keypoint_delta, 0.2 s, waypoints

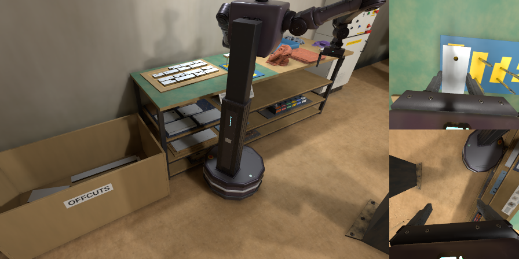R 846 543 1363, 0 100 0, -82 0 57, 110. L 360 685 2044, 0 100 0, 50 0 -87, 54. Base. Camera 1635, 0 61 79, 100 0 0

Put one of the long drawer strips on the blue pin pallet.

R500500500500500500500500500 L500526500496500509505500492 B500500500
